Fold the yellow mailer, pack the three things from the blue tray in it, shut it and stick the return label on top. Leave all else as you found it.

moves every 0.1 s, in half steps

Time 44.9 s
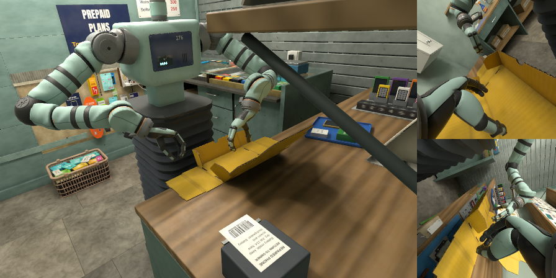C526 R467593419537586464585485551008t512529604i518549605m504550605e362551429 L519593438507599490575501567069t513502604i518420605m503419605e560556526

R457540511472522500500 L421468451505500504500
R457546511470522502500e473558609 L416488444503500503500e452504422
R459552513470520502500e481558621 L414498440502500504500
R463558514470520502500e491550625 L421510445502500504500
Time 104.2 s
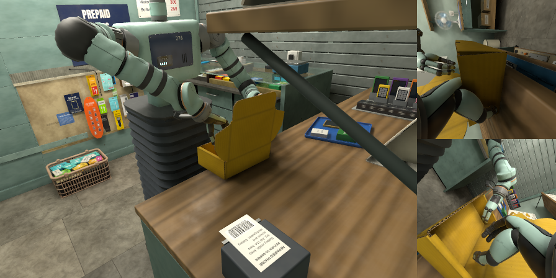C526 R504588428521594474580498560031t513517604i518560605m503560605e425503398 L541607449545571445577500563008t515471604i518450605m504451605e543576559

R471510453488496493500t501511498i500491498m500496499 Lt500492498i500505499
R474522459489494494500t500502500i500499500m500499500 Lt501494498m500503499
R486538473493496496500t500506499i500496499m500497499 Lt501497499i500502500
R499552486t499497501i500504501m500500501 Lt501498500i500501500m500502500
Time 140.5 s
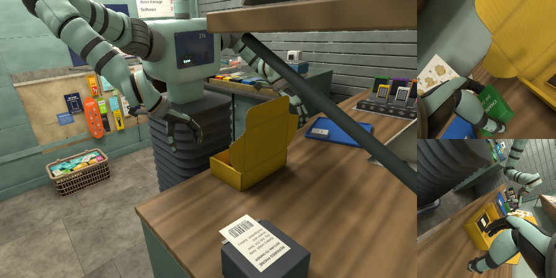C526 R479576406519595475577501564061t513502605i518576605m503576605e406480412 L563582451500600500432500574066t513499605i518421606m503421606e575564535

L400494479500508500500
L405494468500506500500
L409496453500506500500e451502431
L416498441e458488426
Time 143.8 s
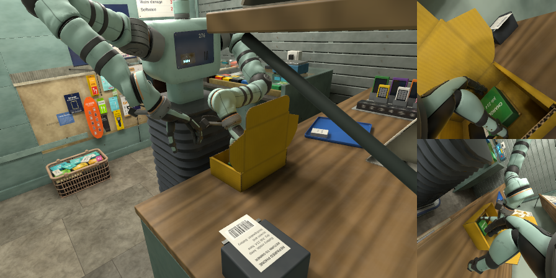C526 R479576406519595475577501564061t513502605i518576605m503576605e406480412 L519599419500600500437500577077t513505605i518415606m503415606e548559499

L506408508500504500500t500502500e513484490
L525418529500512500500t500503499i500498499e538490508
L546440551501520498500e560502534
L561468564501526498500e576506556
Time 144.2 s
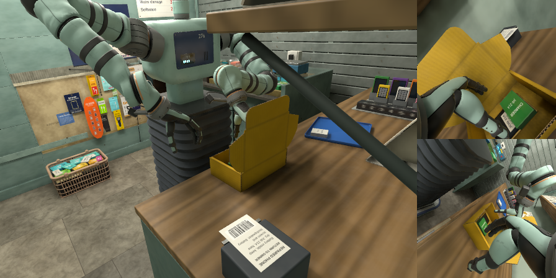C526 R478576405519595475577501564061t513502605i518576605m503576605e406480412 L523583423500600499442501581080t513507604i518416606m503413606e556558502

L569490573500530500500t500496500i500499499m500502499e585504573
L572498576502532501500t500493500i500504499m500507499
L572500576503532500500i500506499m500504499
L572500573503532500500t500495500m500506500
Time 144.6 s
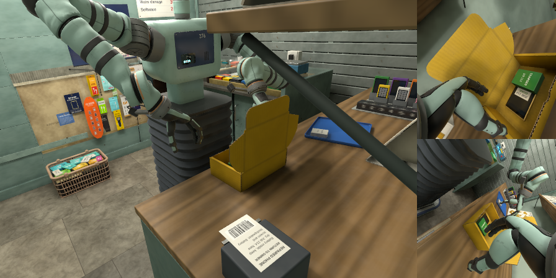C526 R479576406519595475577501564061t513502605i518576605m503576605e406480412 L540581441500600499465501594069t513502604i517421606m503418605e575558521

L576500568502530501500i500501499m500504500
L581500562502530501500t500495500
L586500559500532500500t500499500
L589500556500532500500
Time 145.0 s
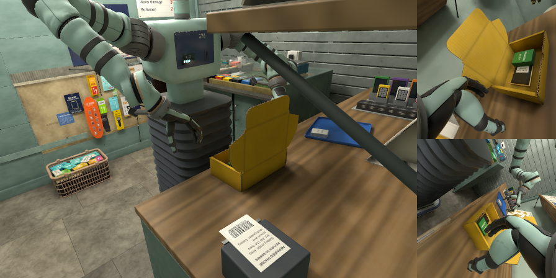C526 R479576406519595475577501564061t513502605i518576605m503576605e406480412 L558581454500600499489501599063t513498604i517422605m503422605e587552544

L589500553502532501500
L588500550502532501500
L588498550500530500500
L588498550501530498500
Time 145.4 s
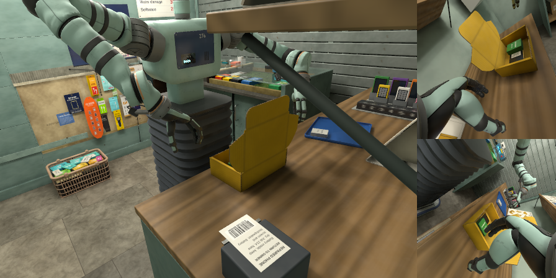C526 R479576406519595475577501564061t513502605i518576605m503576605e406480412 L576581464499600500510501599064t513499604i517422605m503422605e593542561

L587500552501532498500e504476542
L587504552500532500500
L583512551500532500500
L576528550501534498500
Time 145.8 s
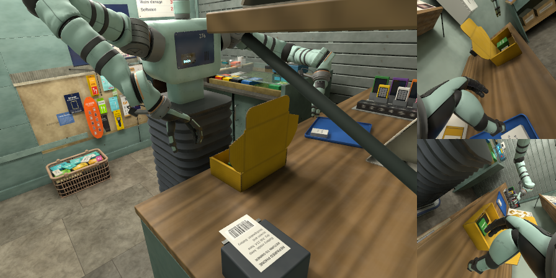C526 R479576406519595475577501564061t513502605i518576605m503576605e406480412 L598583477499600499537501593064t513499604i517422605m503422605e593538569

L563540547501532498500
L535528529500518500500
hold
L499498502501502498500
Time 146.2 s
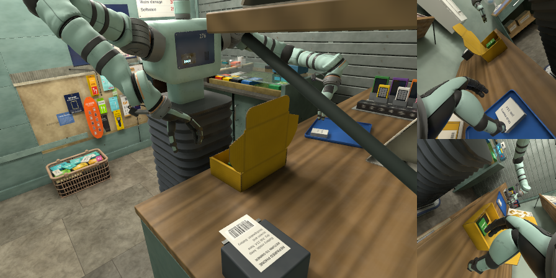C526 R479576406519595475577501564061t513502605i518576605m503576605e406480412 L607589483499600499550501587064t513499604i517422605m503422605e593540569

hold
hold
hold
hold
L497498500
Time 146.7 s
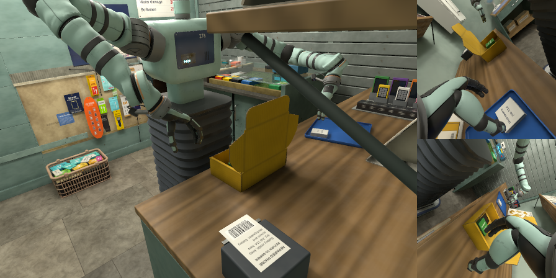C526 R479576406519595475577501564061t513502605i518576605m503576605e406480412 L607589483499600500551501586064t513499604i517422605m503422605e593540568

hold
hold
hold
L500526503
L502554504500498500500
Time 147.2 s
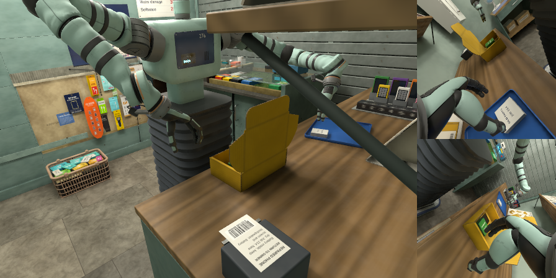C526 R479576406519595475577501564061t513502605i518576605m503576605e406480412 L607592483499600500551501586064t513499604i517422605m503422605e592541568

L502562504
L500560503
L499548502
L499536502
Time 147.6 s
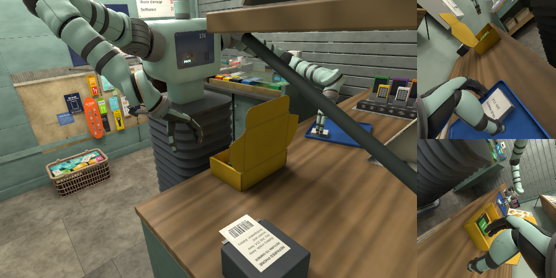C526 R479576406519595475577501564061t513502605i518576605m503576605e406480412 L607604483499600500550501587064t513499604i517422605m503422605e589548566

L497518503500500497500
hold
L499496502
Lt500496500i500504500m500503500
